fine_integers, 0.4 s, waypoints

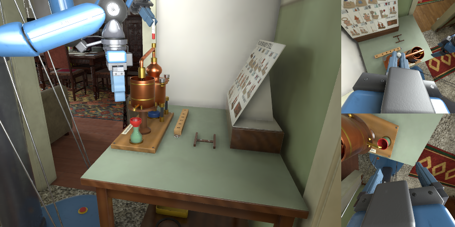R 356 -145 996, 0 0 -100, 26 -96 0, 94. L 452 165 1200, 52 -50 -69, -70 -72 0, 11. Base. Camera 473 -802 1176, 6 93 -35, 100 -6 2
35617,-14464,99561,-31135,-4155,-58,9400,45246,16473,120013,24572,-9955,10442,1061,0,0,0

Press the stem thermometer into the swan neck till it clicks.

35668,-14452,99545,-31136,-4155,-55,9400,45231,16551,119906,24561,-9968,10394,8,1,0,-3
